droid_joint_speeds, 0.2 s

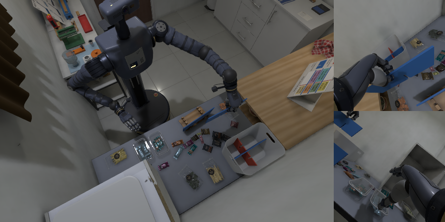R joints -44 33 -10 129 -100 -24 114, 368 -233 154, 79 4 -62, 61 13 78, 96, tips 15 -12 123, 21 106 124, 4 106 125, -13 107 122, -28 104 102. L joints 65 35 -41 77 50 -80 14, 688 264 322, 0 0 -100, -98 17 0, 1, tips 15 -38 124, 24 -54 125, 6 -55 125, -10 -42 56, -22 -41 51. Torso joints 740. Base. Camera 823 -277 1274, -34 23 -91, 62 79 -3

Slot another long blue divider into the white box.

[0.00, 0.00, 0.00, 0.00, -0.01, -0.01, 0.00, 0.00, 0.000, 0.000, 0.000, 0.000, 0.000, 0.000, 0.000, 0.000, 0.000, 0.000, 0.000, 0.000, 0.000, 0.000, 0.000, 0.00, 0.01, 0.00, 0.01, 0.00, 0.00, 0.00, 1.00, 0.000, 0.000, 0.000, 0.000, 0.000, 0.000, 0.000, 0.000, 0.000, 0.000, 0.000, 0.000, 0.000, 0.000, 0.000, 0.000, 0.133, 0.000, 0.00]
